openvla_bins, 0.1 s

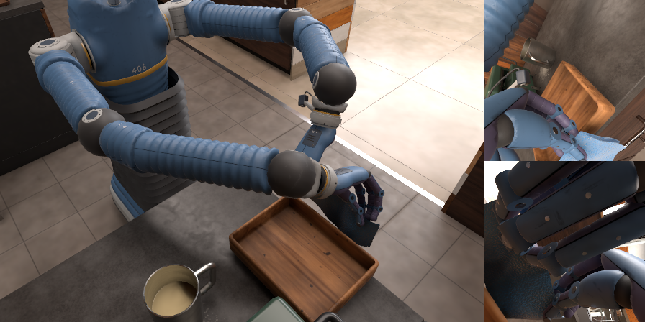R 260 114 771, 52 74 42, 69 -66 30, 3, tips 14 25 144, 23 43 143, 6 43 143, -11 41 137. L 170 57 832, 28 77 57, 72 -56 41, 3, tips 14 -22 145, 23 -40 142, 6 -41 142, -11 -42 138. Camera 1651, -2 -71 -71

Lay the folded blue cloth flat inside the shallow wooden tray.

118 136 125 126 127 129 0 128 128 128 128 128 128 128 128 128 128 128 128 118 137 125 126 127 130 0 128 128 128 128 128 128 128 128 128 128 128 128
